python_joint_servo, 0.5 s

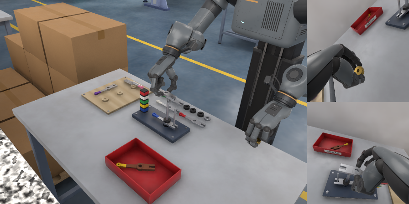R joints 31 19 -36 105 14 -84 66, 604 -24 142, 0 32 -95, 98 -18 -6, 10, tips 17 27 108, 25 63 109, 6 45 63, -14 43 56. L joints 78 95 -122 131 9 -36 99, 475 279 76, 1 0 -100, -100 4 -1, 21, tips 17 -27 123, 25 -65 125, 6 -64 125, -14 -42 56. Torso joints 691. Base. Camera 1130 561 619, -53 -65 -55, -78 62 2
right.servo_j([0.538, 0.331, -0.622, 1.825, 0.248, -1.463, 1.156])
right.gripper.move(0.010)
right.move_thumb(0.017, 0.027, 0.108)
right.move_index(0.025, 0.063, 0.109)
right.move_middle(0.006, 0.045, 0.063)
right.move_ring(-0.014, 0.043, 0.056)
left.servo_j([1.357, 1.661, -2.128, 2.287, 0.162, -0.622, 1.735])
left.gripper.move(0.021)
left.move_thumb(0.017, -0.027, 0.123)
left.move_index(0.025, -0.065, 0.125)
left.move_middle(0.006, -0.064, 0.125)
left.move_ring(-0.014, -0.042, 0.056)
torso.move(0.691)
base.move(0.000, 0.000, 0.000)

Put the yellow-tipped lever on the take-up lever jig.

right.servo_j([0.562, 0.326, -0.628, 1.808, 0.323, -1.428, 1.068])
right.gripper.move(0.000)
right.move_thumb(0.018, 0.030, 0.107)
right.move_index(0.025, 0.058, 0.106)
right.move_ring(-0.013, 0.043, 0.056)
left.servo_j([1.357, 1.662, -2.128, 2.288, 0.162, -0.622, 1.734])
left.gripper.move(0.006)
left.move_thumb(0.018, -0.043, 0.119)
left.move_index(0.025, -0.057, 0.123)
left.move_middle(0.005, -0.056, 0.122)
left.move_ring(-0.013, -0.042, 0.056)
